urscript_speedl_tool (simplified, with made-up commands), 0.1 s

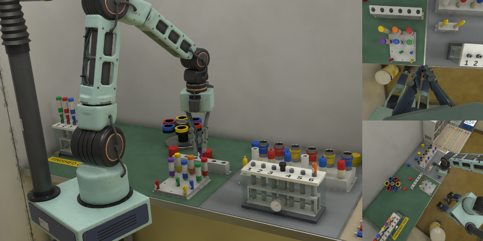R 16 586 1461, -1 100 0, 97 1 -23, 11. Base. Camera 1640, -2 32 95, 100 7 0

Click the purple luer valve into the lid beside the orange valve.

speedl(in_tool([-0.039, 0.220, -0.039, 0.00, 0.00, 0.00]), a=5)
rq_move(255)
set_base([0.000, 0.000, 0.00])
